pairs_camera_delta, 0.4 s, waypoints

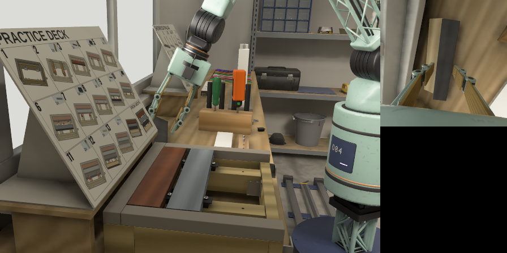R -89 -16 1209, -42 88 23, 90 39 16, 67. Base. Camera 388, 3 -96 -28

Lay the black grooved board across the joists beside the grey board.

position x=-7 y=+21 z=+3 rotation rx=+0.3 ry=-0.3 rz=+1.0 | base forward=+0 left=+0 turn_left=+0.0
